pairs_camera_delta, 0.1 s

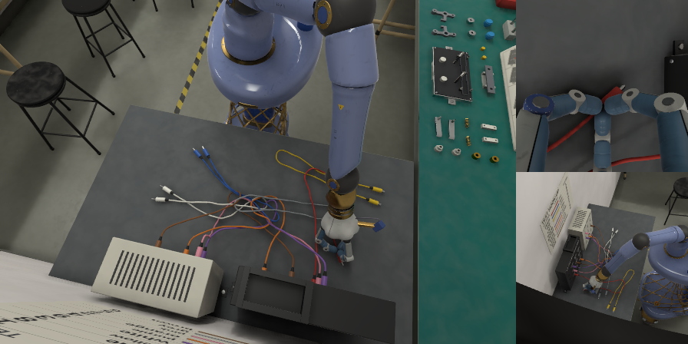R 217 216 786, 12 81 57, -73 47 -51, 5, tips 0 -9 133, 10 6 131, -9 6 133. Base. Camera 809, 2 -39 -92

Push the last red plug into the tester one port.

position x=+0 y=-4 z=-8 rotation rx=+0.4 ry=+0.0 rz=+0.0 grip=-5 thumb thumb_x=+0 thumb_y=+4 thumb_z=-3 index index_x=-6 index_y=-3 index_z=-3 middle middle_x=+6 middle_y=-4 middle_z=-5 | base forward=+0 left=+0 turn_left=+0.0
